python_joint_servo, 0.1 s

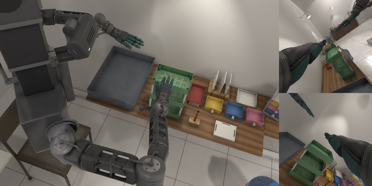R joints 104 47 -118 113 24 -13 73, 561 -31 382, 32 37 -87, 55 68 49, 29, tips 56 104 74, 26 143 97, 4 153 102, -18 145 97. L joints 108 95 -107 122 -73 34 158, 494 320 426, 29 -23 -93, -71 60 -38, 28, tips 55 -104 74, 26 -140 101, 4 -154 102, -17 -145 97. Torso joints 456. Base. Camera 61 -747 1500, 28 55 -79, 92 -38 6
right.servo_j([1.821, 0.823, -2.051, 1.979, 0.410, -0.227, 1.274])
right.gripper.move(0.029)
right.move_thumb(0.056, 0.104, 0.074)
right.move_index(0.026, 0.143, 0.097)
right.move_middle(0.004, 0.153, 0.102)
right.move_ring(-0.018, 0.145, 0.097)
left.servo_j([1.877, 1.651, -1.869, 2.128, -1.265, 0.593, 2.753])
left.gripper.move(0.028)
left.move_thumb(0.055, -0.104, 0.074)
left.move_index(0.026, -0.140, 0.101)
left.move_middle(0.004, -0.154, 0.102)
left.move_ring(-0.017, -0.145, 0.097)
torso.move(0.456)
base.move(0.000, 0.000, 0.000)

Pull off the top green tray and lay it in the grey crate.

right.servo_j([1.841, 0.820, -2.064, 1.982, 0.415, -0.224, 1.283])
right.move_thumb(0.055, 0.104, 0.074)
right.move_middle(0.004, 0.154, 0.102)
right.move_ring(-0.017, 0.145, 0.097)
left.servo_j([1.877, 1.651, -1.854, 2.128, -1.264, 0.605, 2.760])
left.move_thumb(0.055, -0.104, 0.075)
left.move_index(0.027, -0.144, 0.097)
torso.move(0.430)
